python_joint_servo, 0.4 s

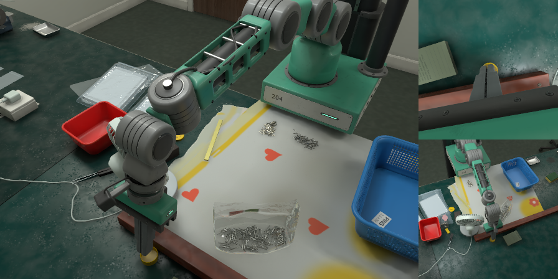R joints 5 63 3 39 -3 63 -3, 777 -57 54, 21 0 -98, 1 -100 0, 1. Torso joints 440. Camera 995 249 681, -60 -41 -69, -56 83 -1
arm.servo_j([0.093, 1.100, 0.048, 0.687, -0.047, 1.096, -0.059])
arm.gripper.move(0.001)
torso.move(0.440)

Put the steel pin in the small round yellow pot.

arm.servo_j([0.091, 1.126, 0.060, 0.682, -0.042, 1.062, -0.063])
arm.gripper.move(0.000)
